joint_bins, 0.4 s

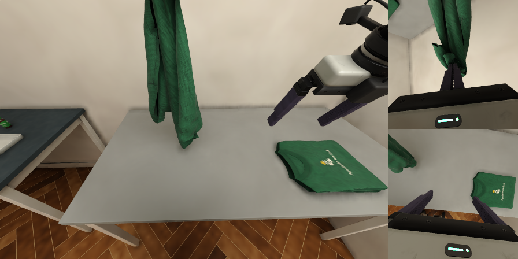R joints -8 135 27 119 122 -65 43, 427 -279 1158, 34 0 -94, 0 -100 0, 128. L joints 143 32 -92 78 -79 65 -149, 564 75 1499, 81 -41 -42, 45 90 -2, 3. Torso joints 395. Base. Head 0 42. Camera 154 0 1371, 74 0 -67, 0 -100 0

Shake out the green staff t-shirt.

128 128 128 128 128 128 128 255 126 114 146 90 130 115 99 0 128 128 128 128 128 128
